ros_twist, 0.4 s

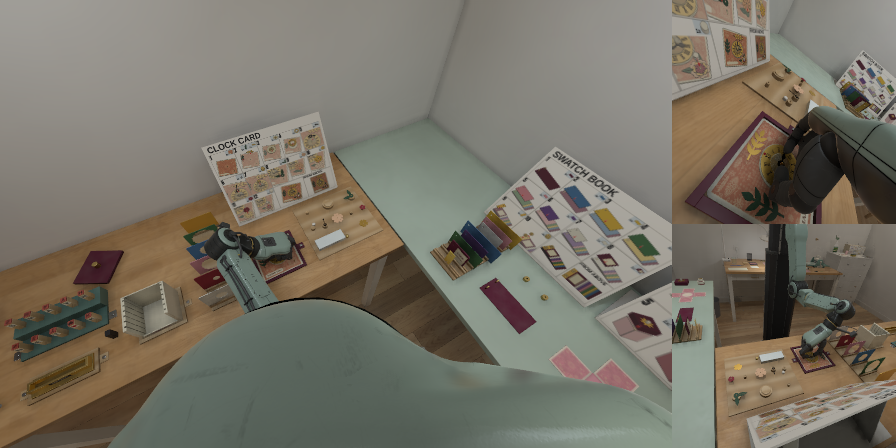R 563 41 3, 4 -2 -100, 20 -98 2, 13, tips 22 33 129, 24 78 131, 8 53 82, -13 50 73. Base. Camera 98 -21 832, 53 -17 -83, -30 -96 0

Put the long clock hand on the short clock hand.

twist: {linear: {x: 0.000, y: 0.000, z: 0.000}, angular: {x: 0.00, y: 0.00, z: 0.00}}
gripper: {position: 0.019}
thumb: {thumb_x: 0.000, thumb_y: -0.009, thumb_z: 0.000}
index: {index_x: -0.003, index_y: 0.011, index_z: 0.000}
middle: {middle_x: 0.000, middle_y: 0.000, middle_z: 0.018}
ring: {ring_x: 0.000, ring_y: -0.002, ring_z: 0.012}
cmd_vel: {linear: {x: 0.000, y: 0.000}, angular: {z: 0.000}}
